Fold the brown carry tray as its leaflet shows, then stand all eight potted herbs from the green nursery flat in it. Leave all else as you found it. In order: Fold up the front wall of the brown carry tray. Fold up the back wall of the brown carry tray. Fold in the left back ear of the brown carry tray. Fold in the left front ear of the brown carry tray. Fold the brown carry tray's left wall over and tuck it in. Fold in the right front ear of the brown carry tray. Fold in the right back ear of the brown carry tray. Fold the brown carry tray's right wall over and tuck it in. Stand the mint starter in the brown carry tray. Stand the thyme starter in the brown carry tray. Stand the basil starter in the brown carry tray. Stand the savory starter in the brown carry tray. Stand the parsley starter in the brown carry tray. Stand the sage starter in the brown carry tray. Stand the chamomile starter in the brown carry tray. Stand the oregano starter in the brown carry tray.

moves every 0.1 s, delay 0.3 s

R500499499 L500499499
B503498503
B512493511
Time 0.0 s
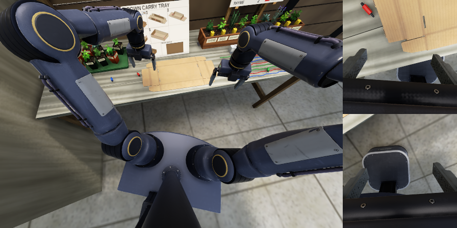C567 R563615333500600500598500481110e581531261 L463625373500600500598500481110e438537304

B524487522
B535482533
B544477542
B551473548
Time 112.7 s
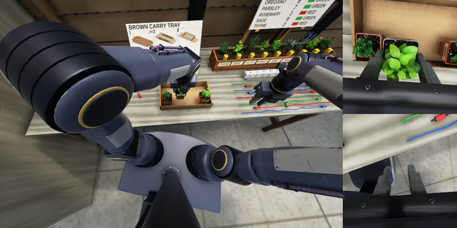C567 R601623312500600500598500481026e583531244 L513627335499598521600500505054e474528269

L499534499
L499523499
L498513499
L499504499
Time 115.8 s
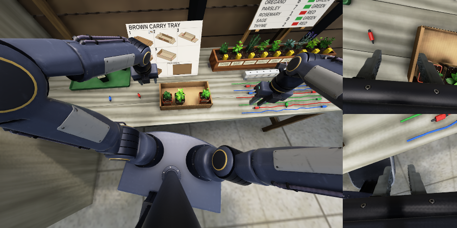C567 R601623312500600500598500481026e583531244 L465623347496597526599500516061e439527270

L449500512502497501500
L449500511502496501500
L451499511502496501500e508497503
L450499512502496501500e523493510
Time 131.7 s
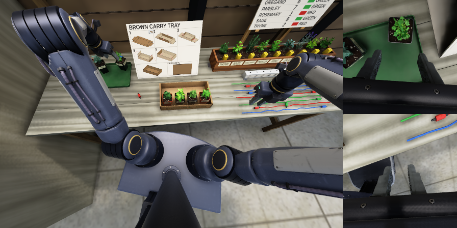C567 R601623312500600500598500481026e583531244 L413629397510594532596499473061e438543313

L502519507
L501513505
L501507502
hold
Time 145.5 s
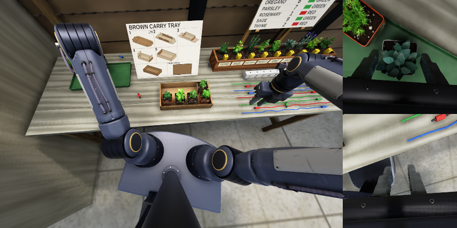C567 R601623312500600500598500481026e583531244 L383645401484594531589500546071e436556327

L500499499500500500460
L500499499500500500460
L500499499500500500460
hold
L500499499500500500460
L500499499500500500490
L500499499500500500490
L500499499500500500490
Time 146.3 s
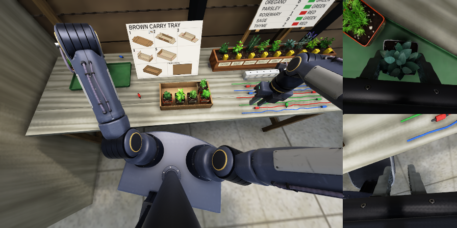C567 R601623312500600500598500481026e583531244 L383645401484594530589500546054e435556327

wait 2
L500496499
L500489499
L501475499
L502458498e507487490
L511455494500501500500e512481485
L528464487500503500500e517474478
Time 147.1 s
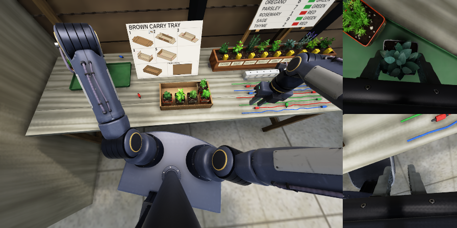C567 R601623312500600499598500481026e583531244 L383643401484594530589500546054e436556326

L541479480500504500500e521471473
L547491478500504500500
L548498477500504500500
L549500476500504500500
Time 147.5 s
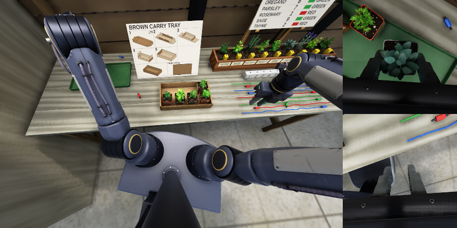C567 R601623312500600499598500481026e584531244 L388627398485594531590500544054e440548320

L549500476499504500500
L549500477499504500500
L550500477500504499500
L550499476500504499500
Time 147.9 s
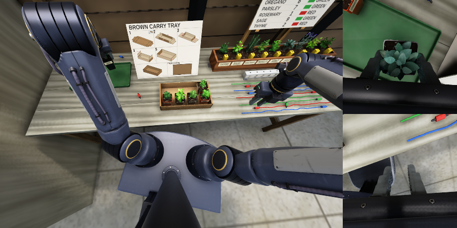C567 R601623312500600499598500481026e583531244 L408625389486594532592500539054e448537307

L550499476500504500500e518491475
L550500477500504500500
L552500479500505500500
L551500481499505500500
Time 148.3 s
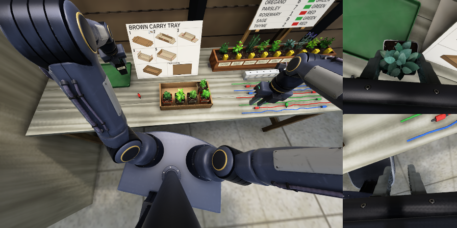C567 R601623312500600499598500481026e583531244 L429626379489594533594500533054e454531295

L551500482499504500500
L551500484500504499500
L552499486500504499500
L552500488500504500500
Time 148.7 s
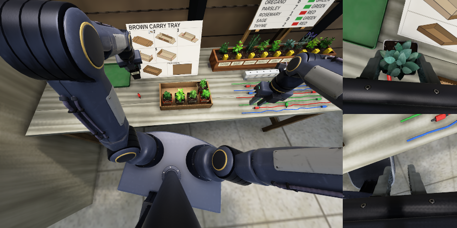C567 R601623312500600499598500481026e583531244 L451626371490594533596500527054e462528285

L553500489500504500500
L553500490500505500500e527505491
L552499490500505499500e527506491
L553499490500505499500e526507492
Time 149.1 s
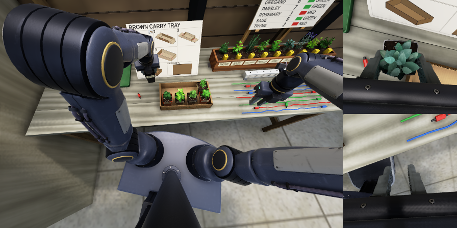C567 R601623312500600499598500481026e583531244 L473626364492594534598500521054e471528279

L553499490500504499500e525508493
L553500490500504500500e525509493
L553500490500505500500
L553500489500505500500
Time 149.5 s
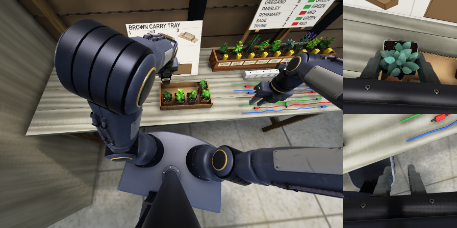C567 R601623312500600500598500481026e583531244 L496626360495594534599500515054e483531275

L547500490500504499500
L537500493500503499500
L524499495
L510499497
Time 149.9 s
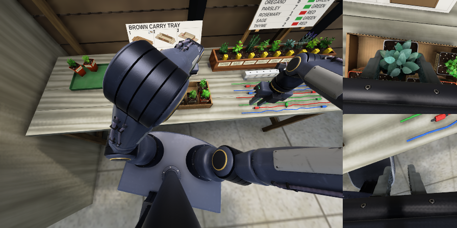C567 R601623312500600500598500481026e583531244 L519626356497594534600501508054e493535272

hold
hold
hold
hold
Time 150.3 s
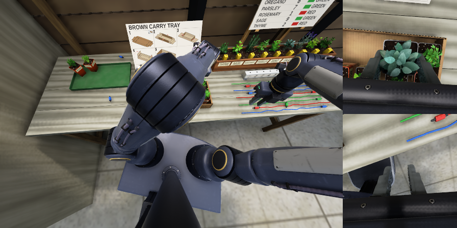C567 R601623312500600500598500481026e583531244 L530627354498594534600500506054e498538271

hold
L498499500
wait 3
L499516499
L499532499
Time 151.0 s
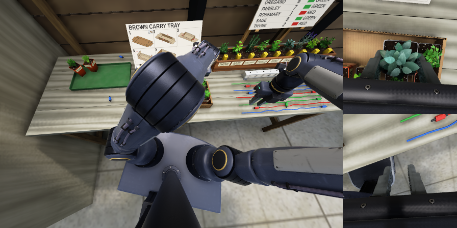C567 R601623312500600500598500481026e583531244 L530627354498594534600500506054e498538271

L498539499
L498534499
L498525499
L499514499
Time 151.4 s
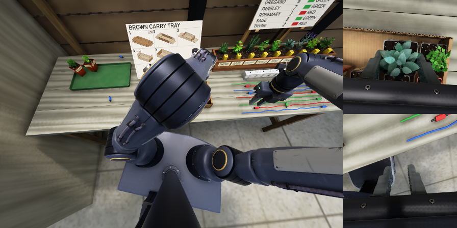C567 R601623312500600500598500481026e583531244 L530637354498594534600500506054e502541274

L499505499
hold
hold
L499500499500500500510
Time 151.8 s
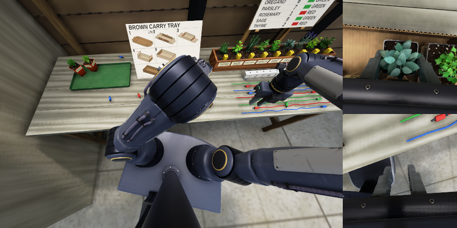C567 R601623312500600500598500481026e583531244 L530645354498594534600500506054e505543277

L499500499500500500507
hold
hold
L499500500
hold
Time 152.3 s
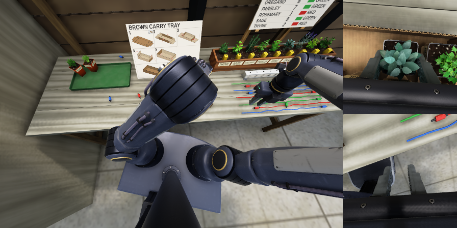C567 R601623312500600500598500481026e583531244 L530645354498594534600500506058e505543277

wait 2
L499496499
L499490499
L499479499
L499466500e489491489
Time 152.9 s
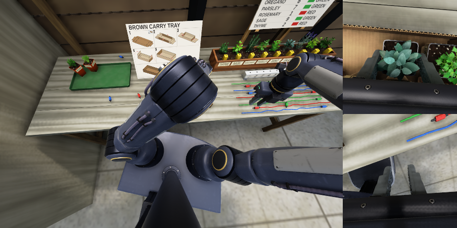C567 R601623312500600500598500481026e583531244 L530645354498594534600500506061e505543277

L494458500e484488488
L486456502500501500500e477485490
L473466504
L459482507501501500500
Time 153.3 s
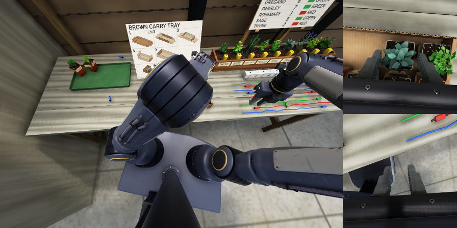C567 R601623312500600499598500481026e583531244 L530635354498594534600500506061e502540274

L450496508501501500500
L447500509501501500500
L447501508501501500500
L447500508501501500500
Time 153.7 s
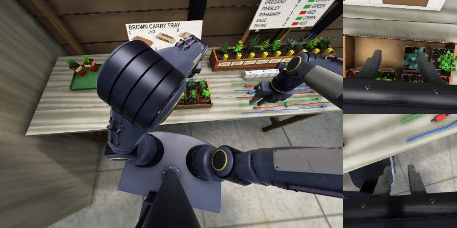C567 R601623312500600500598500481026e583531244 L517623357499594535600500504061e491534272

L447500508501501501500
L448501508501502501500
L448501509
L448500509501501500500
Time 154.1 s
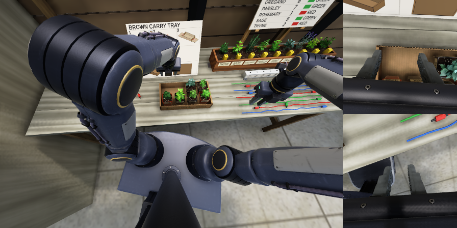C567 R601623312500600500598500481026e583531244 L492624361500593536600500502061e474528276

L447500508502501500500e470498506
L448500508501501500500e472499505
L448500509501501500500
L448500509501501500500
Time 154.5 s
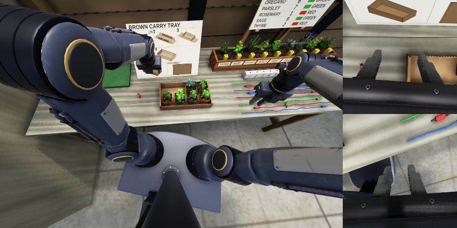C567 R601623312500600500598500481026e583531244 L470624365501593538600500499061e460527278

L448500508501501500500
L447500508501501501500
L447500508501501501500
L448500509501501500500
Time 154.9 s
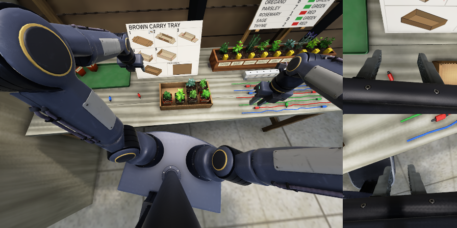C567 R601623312500600500598500481026e583531244 L451624369502592539600499498061e450527281

L448500509502502500500
L448501509
L448500508501501500500
L448500508501501500500
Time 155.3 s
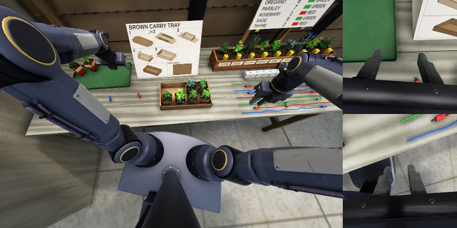C567 R601623312500600500598500481026e583531244 L429625373502592540600500496061e441529284

L448500508501501500500
L448501508501502500500
L449501508e489514526
L449500508502501501500e487517527
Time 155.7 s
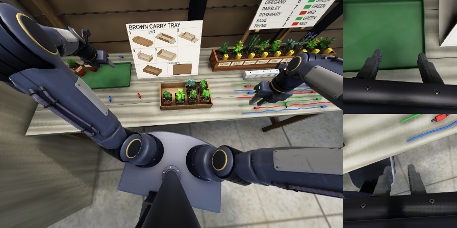C567 R601623312500600500598500481026e583531244 L407625377503591541600499494061e436532291

L448500509502501501500
L448500508501501500500
L448500508501501500500
L448500508502501500500
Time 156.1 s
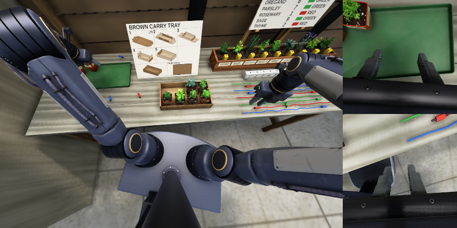C567 R601623312500600500598500481026e583531244 L382626382504590542600500491061e429540305

L460500506
L480500502
hold
hold
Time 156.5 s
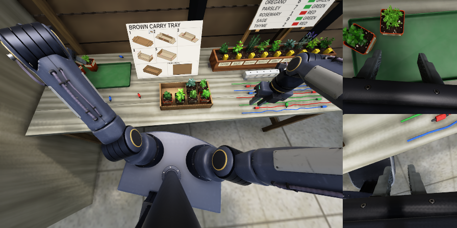C567 R601623312500600500598500481026e584531244 L363626385505590543599499490061e421549312

L501498499
L501504508500500501511
L502513524500499500500
L503522534500498500500
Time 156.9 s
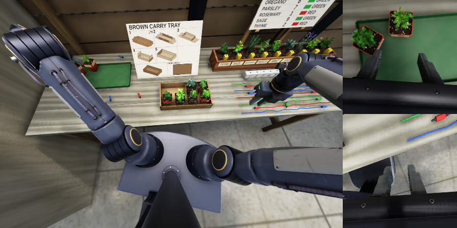C567 R601623312500600500598500481026e583531244 L361626386505590544599500490061e417552314

L503526535500498500500
L503525528
L502523518
L501521511
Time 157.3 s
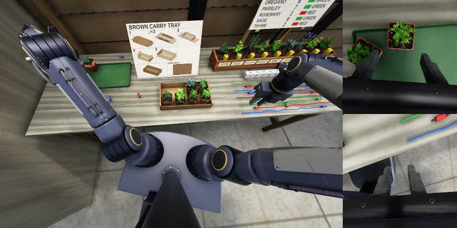C567 R601623312500600500598500481026e584531244 L362633396504590543600500491072e416559319

L501516508
L501509505
hold
hold
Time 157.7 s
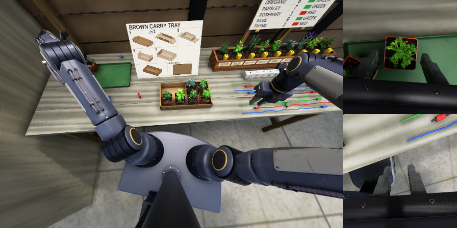C567 R601623312500600500598500481026e584531244 L362643404504590543600500492072e415568326

L501499499
hold
hold
hold
L502499499
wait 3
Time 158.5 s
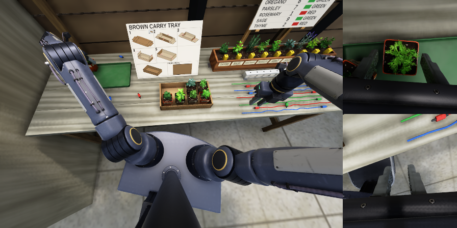C567 R601623312500600500598500481026e584531244 L362645405504590544600500492072e414570327

L500498499500500500460
L501498499500500500460
L501499498500500500460
hold
L500499499500500500460
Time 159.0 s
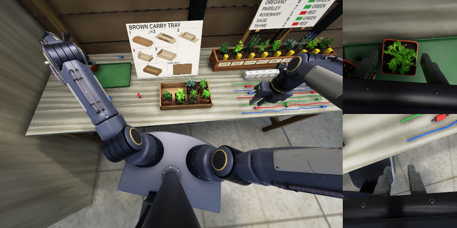C567 R601623312500600500598500481026e584531244 L363645405504590544600500492072e415570327

L500499499500500500460
L500499499500500500490
L500499499500500500490
L501499499500500500490
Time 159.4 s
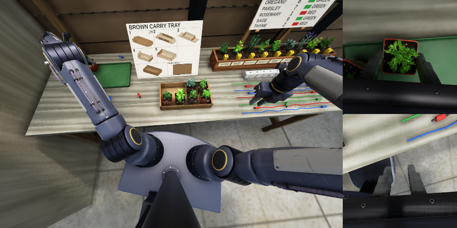C567 R601623312500600500598500481026e584531244 L363645405504590543600500492055e415570327

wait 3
L500495499
L500488499
L501475499e506493499
L502460499
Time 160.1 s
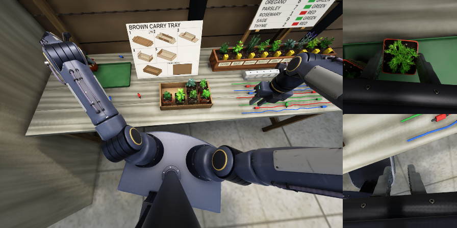C567 R601623312500600500598500481026e584531244 L363645405504590543600499492054e415570327

L511455495501499501500
L525463488
L538478483500499500500
L546490481
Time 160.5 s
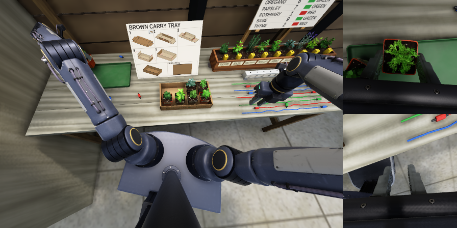C567 R601623312500600499598500481026e584531244 L363633404504590543600500492054e416567326

L548498480499499500500
L548499479
L549499479500499499500
L548499479500499499500e521477474
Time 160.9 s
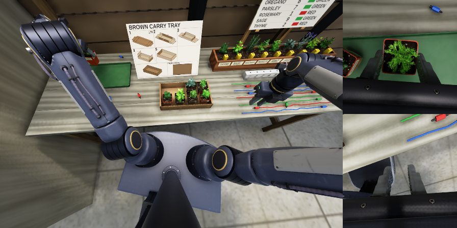C567 R601623312500600499598500481026e583531244 L382625397502590544600501494054e429547315

L549499479500499500500
L547499480499499500500
L548500479499499500500
L548500480500498500500
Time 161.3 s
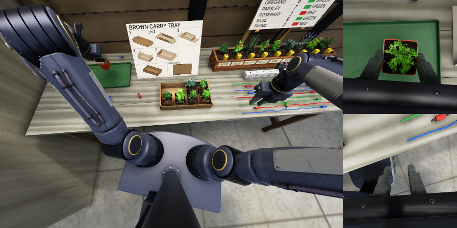C567 R601623312500600499598500481026e583531244 L400625389502590544600500495054e436539306

L548499480
L548499481e515490478
L549500481500499499500e519492481
L548500483e521494483
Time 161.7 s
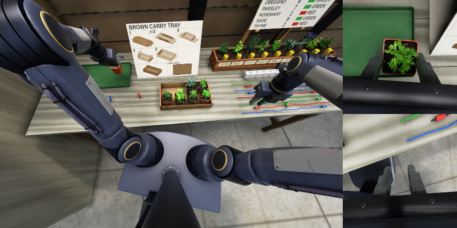C567 R601623312500600499598500481026e583531244 L420626381500590544600501498054e442532294

L550499483500499500500e523495484
L551499484e527496485
L551499484499499500500
L549500485
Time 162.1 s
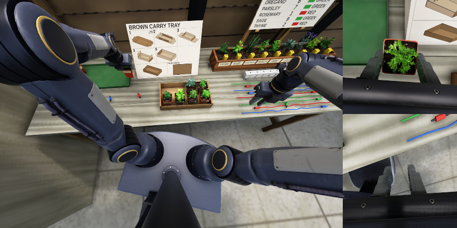C567 R601623312500600499598500481026e583531244 L443626373500590544600500499054e452527283

L550500486500499500500
L550500486
L550499485500499499500
L549499486500498499500
